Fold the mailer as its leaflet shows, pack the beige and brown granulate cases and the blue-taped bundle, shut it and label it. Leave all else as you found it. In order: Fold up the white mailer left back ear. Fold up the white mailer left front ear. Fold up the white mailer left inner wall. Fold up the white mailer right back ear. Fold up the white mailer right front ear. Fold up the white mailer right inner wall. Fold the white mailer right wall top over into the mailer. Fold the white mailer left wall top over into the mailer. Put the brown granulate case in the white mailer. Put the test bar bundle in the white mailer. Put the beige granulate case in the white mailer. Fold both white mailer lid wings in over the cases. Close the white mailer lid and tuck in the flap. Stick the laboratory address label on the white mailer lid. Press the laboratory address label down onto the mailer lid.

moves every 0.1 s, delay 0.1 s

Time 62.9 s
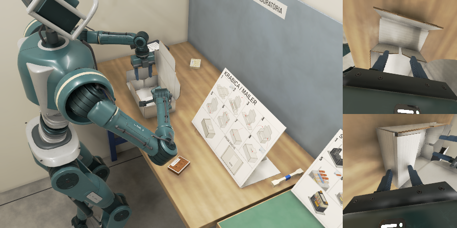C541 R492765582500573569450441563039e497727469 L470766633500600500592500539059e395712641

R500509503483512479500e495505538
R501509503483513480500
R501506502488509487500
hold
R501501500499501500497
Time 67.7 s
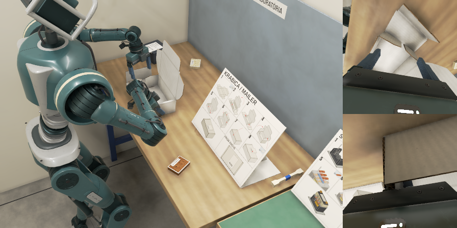C541 R494778581553582524461499592015e488732497 L467758631513599499562492578104e387712642

L498501512490459498500e488500500
L499501516490459500500
L500501518490459501500
L500502521491460502500
L500501522492462503500
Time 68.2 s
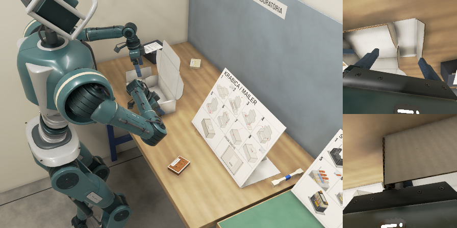C541 R494778581553582524461499592015e488731497 L466757638519598495492507599108e382712642

L501501515494475502500
hold
hold
hold
hold
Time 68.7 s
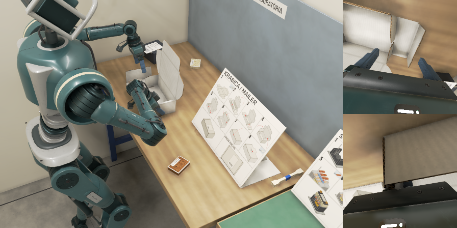C541 R494778581553582524461499592015e488731497 L466757643518598494463513592108e382713641

L501502501500500501500
L501503502
hold
hold
hold
L505520502499500503500
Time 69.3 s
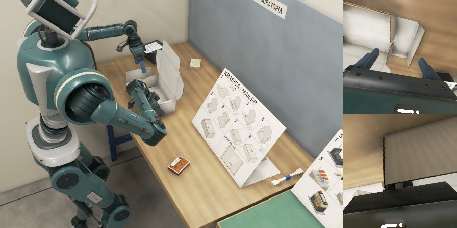C541 R494778581553582524461499592015e488731497 L466758643518598494463512592108e382713641

L509539503497500507500
L511548503496501509500
L511545503497501508500
L508536500498500505500
L505527497
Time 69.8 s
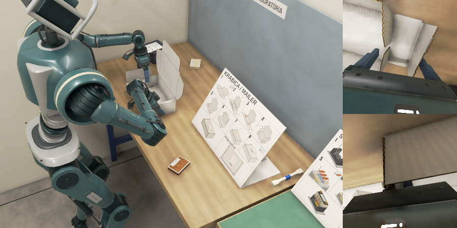C541 R494778581553582524461499592015e488731497 L469775644507599489462512592108e392719637

L503514495
L503506493
L504504491
L505503489
L504497491
